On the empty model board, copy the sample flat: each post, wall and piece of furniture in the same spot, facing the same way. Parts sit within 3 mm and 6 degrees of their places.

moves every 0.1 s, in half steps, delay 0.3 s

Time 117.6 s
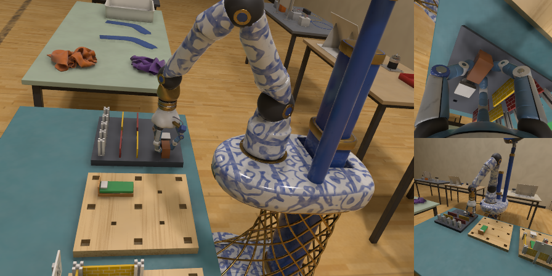C531 R483662499500600500402500482032t500473646i519512645m481512645e525537469

R497466492
R492466474
R486468454
R482476434
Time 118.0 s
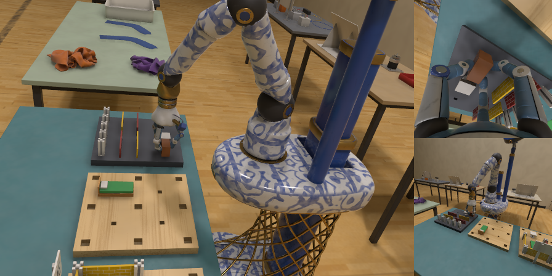C531 R482658499499600500402500482032t500472647i519512645m481512645e529535469

R477484421
R474490409
R472494399e509518451
R470496393e507522448
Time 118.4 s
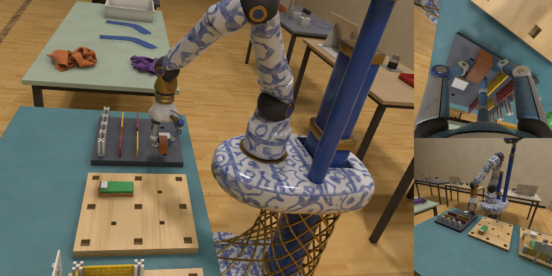C531 R480652488500600500402500483032t500472647i519512645m481511645e534534464

R470496393e503524451
R471496396e501524454
R471498396e501528456
R472498394e498530457
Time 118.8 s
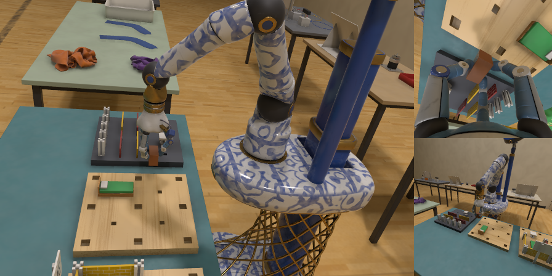C531 R474651470500600501402500483032t500472647i519512645m481511645e535537456

R470496393e496534456
R470496395e494536457
R471498396e490540460
R472504399e487542463
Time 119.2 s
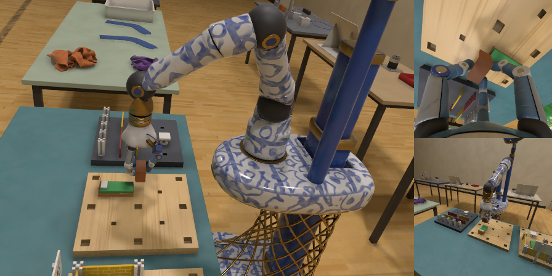C531 R468650445500600501402500483032t500472647i519512645m481511645e535545444

R473510408e481544465
R479518426t500511496i501493499m499493499e480542471
R486526449498500499500e483536479
R492528474e486526487
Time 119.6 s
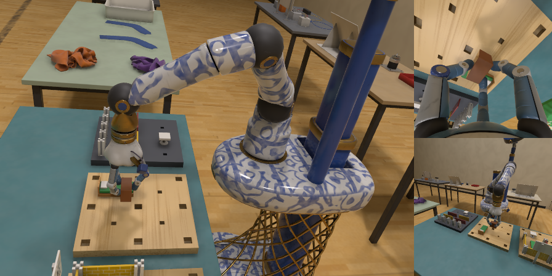C531 R462650426500600501402500483032t500472647i519512645m481511645e534551437

R495524491
R498516499
R499508502
hold
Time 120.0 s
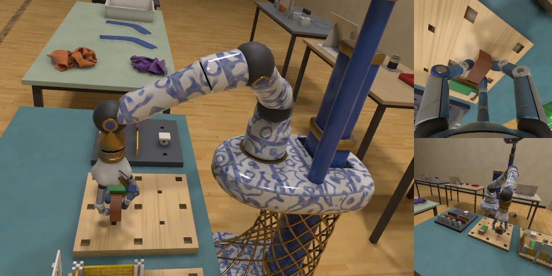C531 R459655413501600501402501483032t500472647i519511645m481511645e530560432

R499500502
R500500500
hold
R500500500
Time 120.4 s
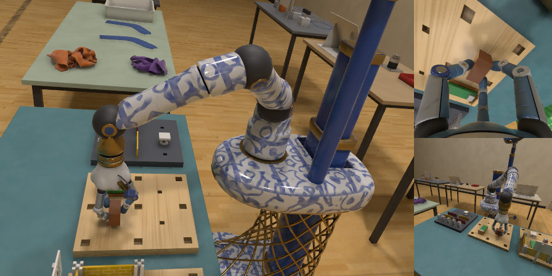C531 R459657413500600500402501483032t500472647i519511645m481511645e529560432

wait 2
R500500500497500501500
R497502501
R496502500
R497502501
R500504500
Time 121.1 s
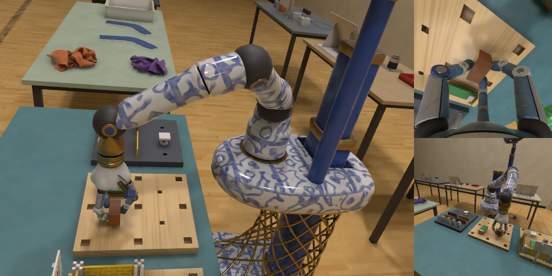C531 R459657413500600499402500483032t500472647i519511645m481511645e529560432

R500508500
R500510500
R500510500
R502510501
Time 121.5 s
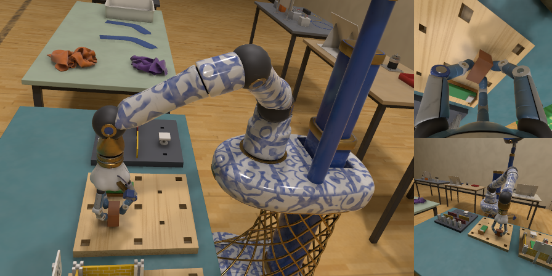C531 R458658413500600499402500483032t500472647i519511645m481511645e529561432

R500510500
R500508500
hold
R499502502
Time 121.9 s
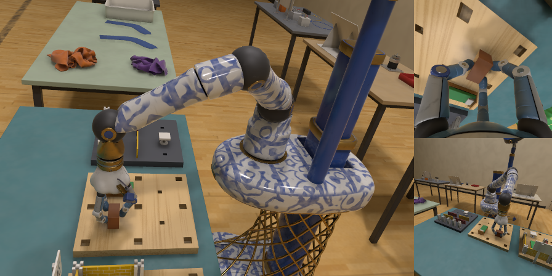C531 R458660413500600499402500483032t500472647i519511645m481511645e528562431

hold
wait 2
R500500500t500506498i500497499m500497499
Rt500501500i499500500m501500500
Rt500499500i501500500m499500500
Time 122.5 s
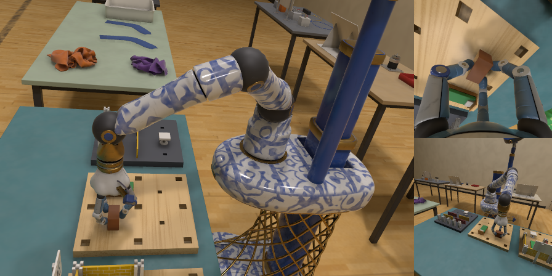C531 R458661413500600499402500483033t500471647i519512645m481512645e528562431

Rt500498500i502501500m498501500
Rt500498500i503501500m497501500
Rt500498500i504501500m496501500
R502498501t500492500i510505501m490505501
R502492501t500489499i513507501m487507501
R500484500t500492499i511506501m489506501
R501470503m493504501
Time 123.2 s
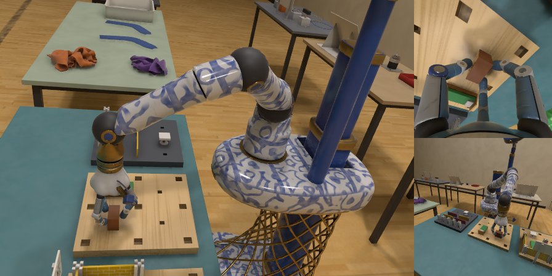C531 R458661413500600499402500483040t500468647i522513645m478513645e528562431

R501456507
R507454528i502501500
R514462555
R521474583m499500500e521454530
